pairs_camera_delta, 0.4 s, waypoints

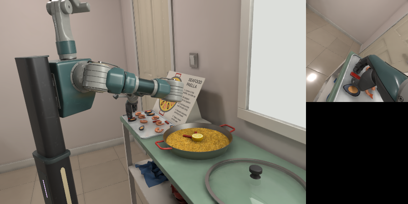R -144 96 1384, 6 96 28, -29 -25 92, 19, tips 15 30 124, 24 63 125, 6 64 125, -10 40 66, -21 39 60. Base. Camera 475, -7 -96 -27

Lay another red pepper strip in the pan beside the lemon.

position x=+0 y=+3 z=+1 rotation rx=-0.1 ry=+0.0 rz=+0.0 grip=-4 thumb thumb_x=+0 thumb_y=+3 thumb_z=+0 index index_x=+0 index_y=-3 index_z=+0 middle middle_x=+0 middle_y=-4 middle_z=+0 ring ring_x=+0 ring_y=+0 ring_z=+0 little little_x=+0 little_y=+0 little_z=+0 | base forward=+0 left=+0 turn_left=+0.0
